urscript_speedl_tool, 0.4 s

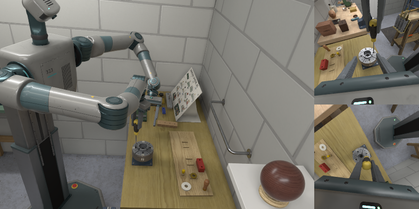R -44 791 1000, 0 100 0, -80 0 60, 31. L 13 846 1095, -11 61 -78, -99 0 14, 75. Camera 1043, 5 54 84, 100 -8 0

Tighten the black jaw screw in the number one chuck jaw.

speedl(in_tool([0.000, 0.001, 0.012, 0.00, 0.00, -0.01]), a=5) # right
rq_move(213) # right
speedl(in_tool([0.001, 0.001, 0.000, 0.00, 0.00, 0.00]), a=5) # left
rq_move(106) # left
